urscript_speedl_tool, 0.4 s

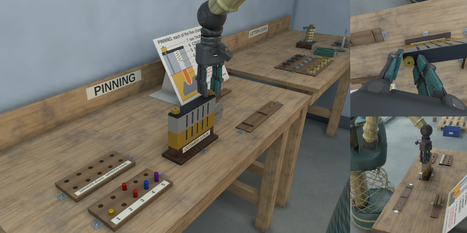R 109 381 930, 1 100 0, -91 1 -40, 35. Camera 564, 0 46 89, 100 1 0

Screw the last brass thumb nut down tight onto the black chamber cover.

speedl(in_tool([0.001, 0.001, 0.000, 0.00, 0.00, -1.91]), a=5)
rq_move(174)
